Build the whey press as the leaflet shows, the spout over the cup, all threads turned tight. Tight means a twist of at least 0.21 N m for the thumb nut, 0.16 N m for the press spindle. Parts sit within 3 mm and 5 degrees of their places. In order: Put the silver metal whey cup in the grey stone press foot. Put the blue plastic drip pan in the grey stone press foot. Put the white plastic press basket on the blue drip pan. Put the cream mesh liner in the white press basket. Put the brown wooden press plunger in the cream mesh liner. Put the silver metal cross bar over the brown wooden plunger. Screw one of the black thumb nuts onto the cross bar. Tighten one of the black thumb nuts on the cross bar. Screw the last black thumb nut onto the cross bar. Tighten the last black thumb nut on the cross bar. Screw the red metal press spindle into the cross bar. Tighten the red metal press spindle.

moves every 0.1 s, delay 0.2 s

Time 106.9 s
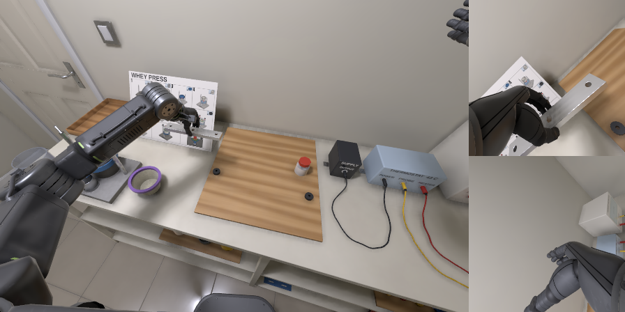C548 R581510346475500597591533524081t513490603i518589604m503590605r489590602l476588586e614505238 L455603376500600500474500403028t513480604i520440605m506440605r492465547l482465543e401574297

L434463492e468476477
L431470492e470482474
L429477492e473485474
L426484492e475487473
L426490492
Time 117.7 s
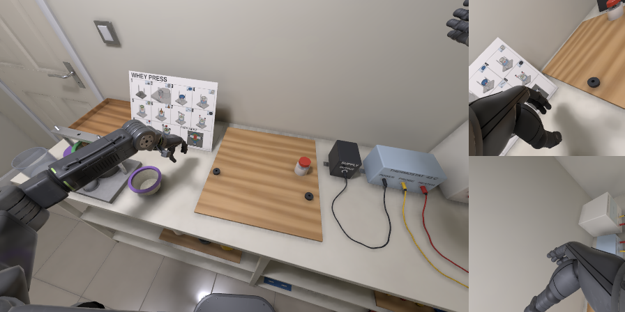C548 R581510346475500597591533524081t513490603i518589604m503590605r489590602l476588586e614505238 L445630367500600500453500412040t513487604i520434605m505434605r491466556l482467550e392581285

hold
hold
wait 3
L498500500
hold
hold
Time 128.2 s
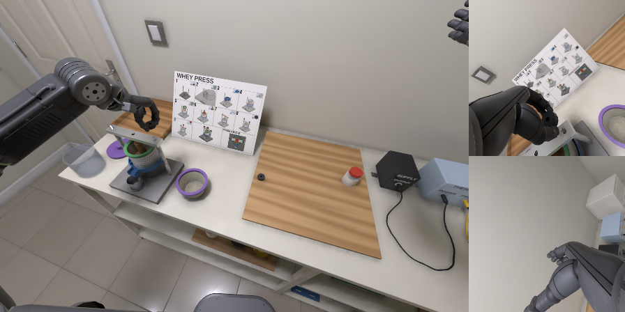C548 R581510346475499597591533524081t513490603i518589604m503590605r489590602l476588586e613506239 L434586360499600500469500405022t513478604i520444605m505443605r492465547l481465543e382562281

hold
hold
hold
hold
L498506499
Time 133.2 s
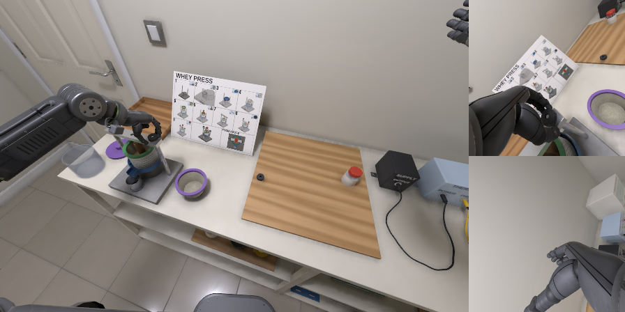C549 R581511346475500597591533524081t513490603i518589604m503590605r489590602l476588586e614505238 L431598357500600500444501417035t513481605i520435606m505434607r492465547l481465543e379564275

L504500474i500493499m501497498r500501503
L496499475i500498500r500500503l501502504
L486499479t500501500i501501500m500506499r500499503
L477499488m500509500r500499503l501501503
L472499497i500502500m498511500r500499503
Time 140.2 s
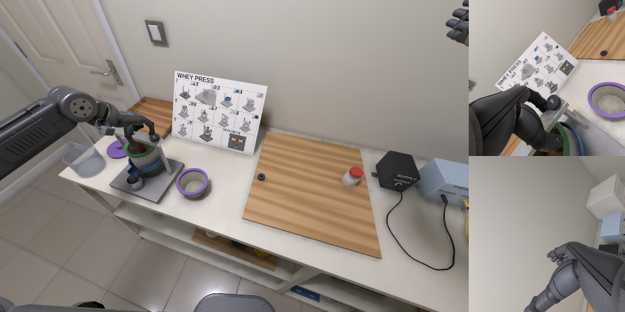C549 R581510346475500597592533524081t513490603i518589604m503590605r489590602l476588586e615505238 L427600358501600500444500417051t513492605i517426605m505430605r492466555l482467550e379563273

L515498479i502501500
L509500475i500504500
L500500468i499505500m502507499
L488500464m501509499
L468499477m500510499
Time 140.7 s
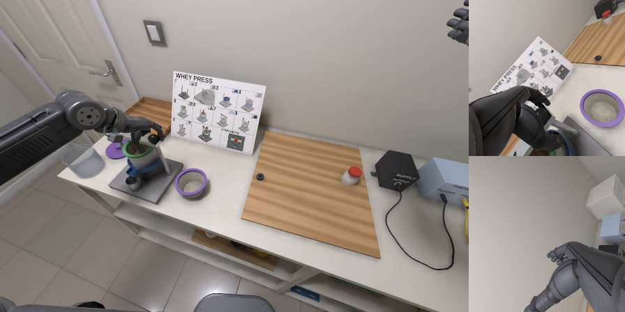C549 R581510346475500597591533524081t513490603i518589604m503590605r489590602l476588586e614505238 L432599352500600500444500417055t513492605i521426605m505422606r492466555l482467550e377563272

L453499498m500503500
L460499528m499499500
L480500548
L507500544
L526500527m500499500
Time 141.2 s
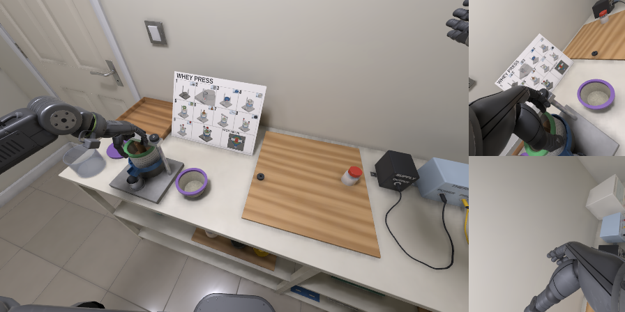C548 R581510346475499597591533524081t513490603i518589604m503590605r489590602l476588586e614505239 L420599353501600500444500417050t513492605i520429605m505431605r492466555l482467550e375561267

L531498505
L528498491
L523498484
L520498482i502504501
L515499479i501507501
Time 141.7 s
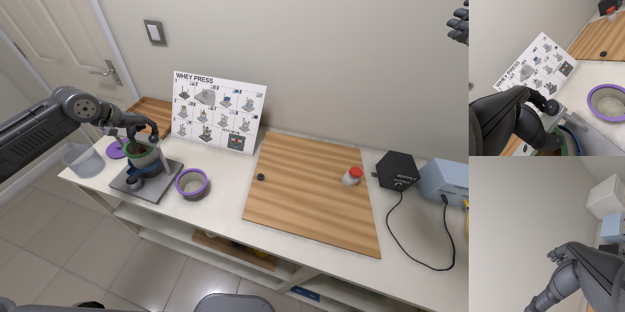C549 R581510345475500597591533524081t513490603i518589604m503590605r489590602l476588586e614505238 L429600357500600500444500417053t513492605i519424605m505429605r492466555l482467550e379564273

L511499475
L501499467i500502500m502508500
L489499464i500499500m501511500
L468499477m500511500
L453500499m500503500
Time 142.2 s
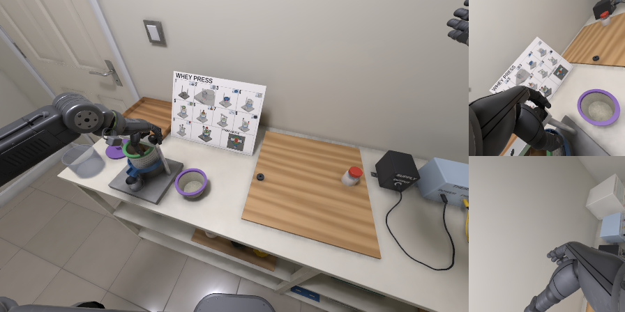C549 R581510345475500597591533524081t513490603i518589604m503590605r489590602l476588586e613505238 L432599349500600500444500417051t513492605i520431606m506426605r492466555l482467550e376563270

L460500529m499498500e503500508
L480500548
L507500543
L526499526
L531499505
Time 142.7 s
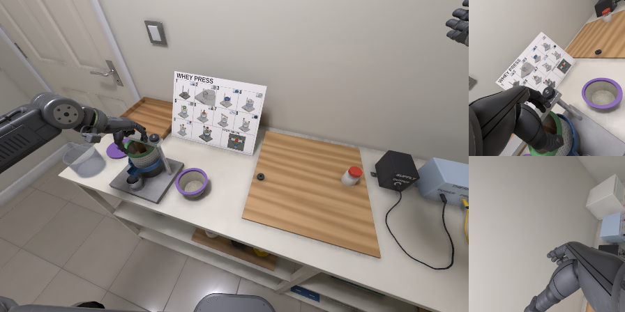C548 R581510346475500597591533524081t513490603i518589604m503590605r489590602l476588586e614505239 L421600356501600500443500418049t513492605i520430606m505430605r492466555l482467550e377562270

L528499491m501498500
L523499485i501500499
L522499481m500499500
L518498478
L513499473i502507500m501503500
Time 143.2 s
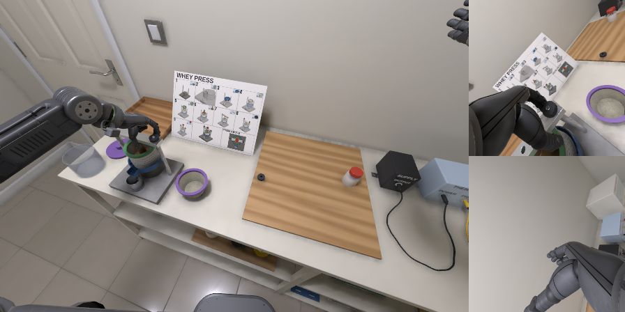C549 R581510345475500597592533524081t513490603i518589604m503590605r489590602l476588586e614505238 L429600356500600500444500417053t513492605i518424605m505428605r492466555l482467550e379564273

L503499466m502508500
L489499463i500500501m502511500
L467499477m500510499
L452500499m500503499
L460500529m500499500
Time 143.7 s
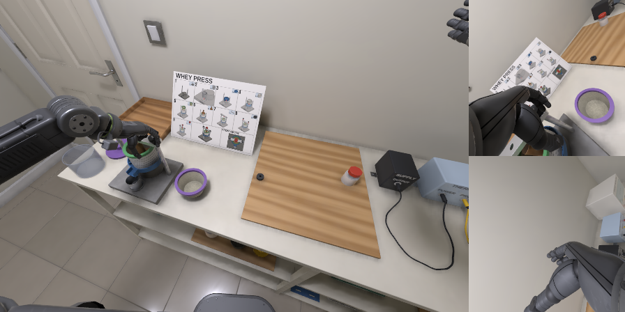C548 R581510346475499597591533524081t513490603i518589604m503590605r489590602l476588586e613505239 L430599346500600501444500417049t513492605i521430605m506430606r492466555l482467550e375561268

L480500548m500497501
L508499544
L527499526m500499500e517512532
L532499505e509504517
L527499491m500499500
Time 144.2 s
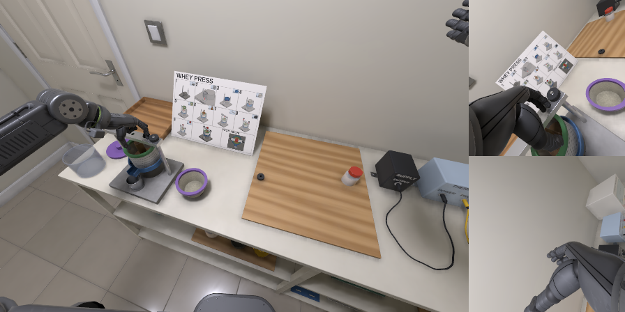C549 R581510346475500597591533524081t513490603i518589604m503590605r489590602l476588586e614505238 L423600358501600500443500418049t513492605i520429606m506431605r492466555l482467550e378563272

L518499488
Li502502500
Li502506500m500499500
L504499496i502508500
Li502509500
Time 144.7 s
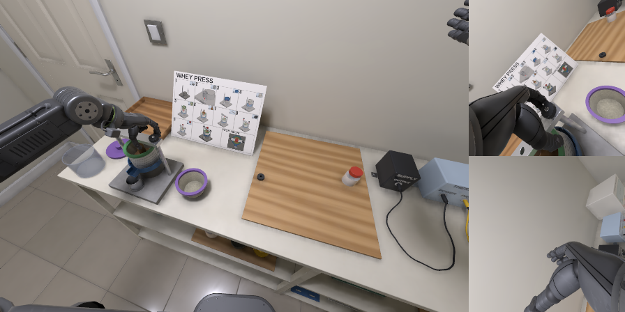C549 R581510345475500597591533524081t513490603i518589604m503590605r489590602l476588586e614505238 L429599357500600500444500417053t513492605i519424605m504428606r492466555l482467550e378563273

hold
Lt500498500i500502500m501500500
L504499499t500495500i499500500
L507499502
L509499505t500496500
L509499507t500496500m501500500
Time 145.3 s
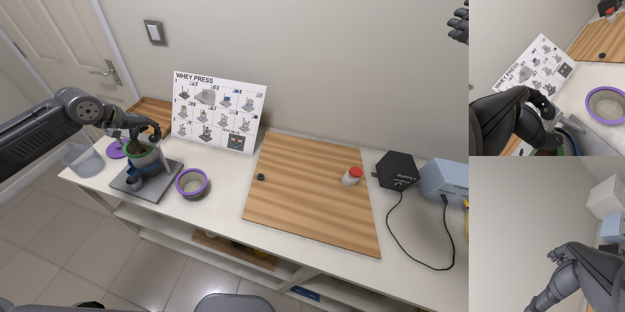C548 R581510345475500597591533524081t513490603i518589604m503590605r489590602l476588586e614505238 L430599357500600500444500417050t513488605i520425605m505427605r492466555l482467550e379563274

L506499506
Lt500499500i500502500m500502500
Lt500490498i499507500m500507499r500500499l500500499
Lt500497500i500505500m500505500r500501500l500500501
Lt500493500i500509500m500508500
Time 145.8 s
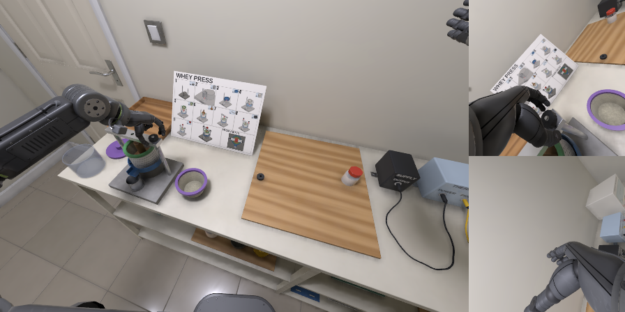C548 R581510346475500597591533524081t513490603i518589604m503590605r489590602l476588586e614505238 L432599359500600500444500417043t513484604i520428605m505430605r492466555l482467550e380564277

Lt500493501i500511500m500511500r500500501l500500501
Lt500498500i500512500m500512500
Lt500497500i500512500m500511500
Lt500495498i500501499m500503498
Lt501482494i499504498m500507496r500500498l501500498
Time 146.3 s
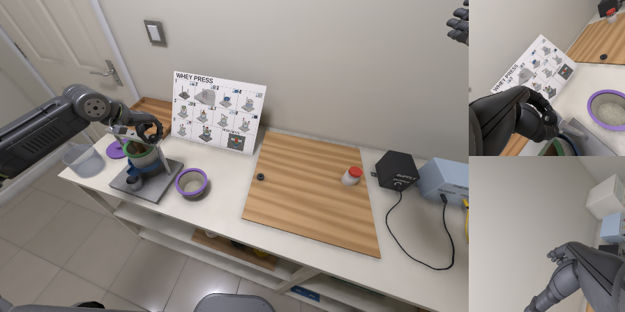C548 R581510346475500597591533524081t513490603i518589604m503590605r489590602l476588586e614505238 L432599360500600500444500417024t513478605i520442606m505441606r492466556l482467550e380564277

Lt503471488i498508496m499511494
L499499498500501500500t502479492i499507498m499509496r500500497
L500499499500508500500t501482494m500511497l501500498
L500499500500517500500i499508498r500500498
L500499500500524500500r500500498l500500498
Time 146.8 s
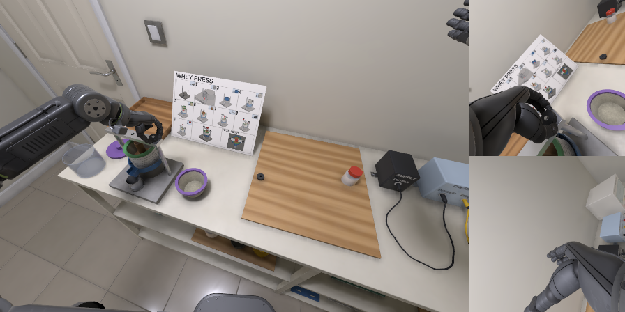C548 R581510346475500597591533524081t513490603i518589604m503590605r489590602l476588586e614505239 L432599359500600500442500419021t514474604i520441605m505440605r492466553l483467548e380564277

L500499499500527500500m500511496r500500498l500500498
L500499499501529500500t498482494r500500498l500500498
L501499499501529500500t497481493i499509498m500511496r500500498l500500498
L501499498500529500500t496478492i499510498m500512496r500500498
L501499498500528500500t496482494i499508499m500509497e512501516
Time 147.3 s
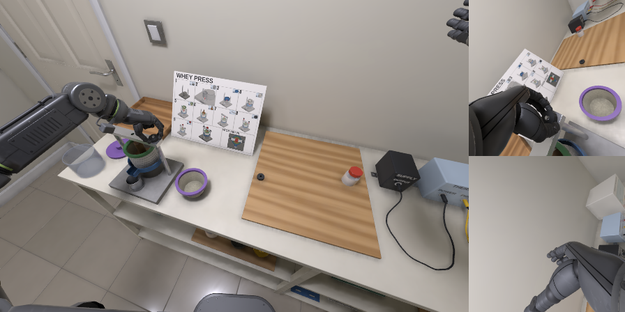C548 R581510346475500597591533524081t513490603i518589604m503590605r489590602l476588586e614505238 L432599359500600500418500443021t517474604i520442605m505441605r492466550l483467545e383566280

L502499498500521500500t499494498i500503499m500503499r500500501
Lt500501500i500500499m501499500l500500501
Lt499502500i500499500m501498500
Lt499502500i500497500m501498500
L500499499t499502500i500496500m500497500
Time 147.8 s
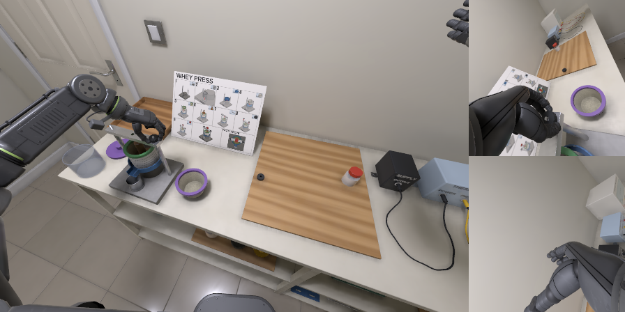C548 R581510346475500597591533524081t513490603i518589604m503590605r489590602l476588586e614505238 L432600359500600500406500465023t518476604i520441604m504440605r492466550l482467545e386566284

Lt500502500i500498500
Li500501500m500499500
L500499499500497500500t499503500m500501500r500500501l500500501
L500499499500479500500t497504500i500501500r500500502l500500502
L500499499500461500500t496504500l500500503
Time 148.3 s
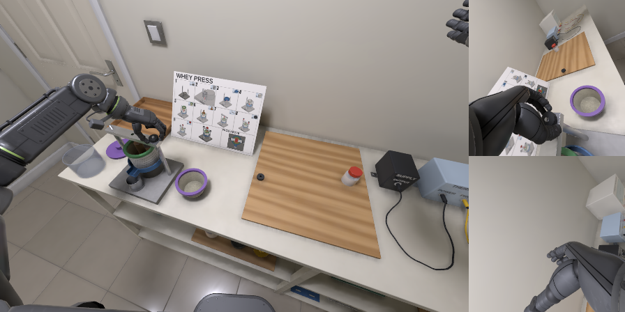C548 R581510346475500597591533524081t513490603i518589604m503590605r489590602l476588586e614505238 L432600359500600500406500466028t518479604i520439605m505437605r492466550l482467545e386566285

L500499498500463500500i500499500r500500502
L500499498501476499500t498502500i500499501l500500502
Lr499500502
Lm501500500l500500501
Lr500500502
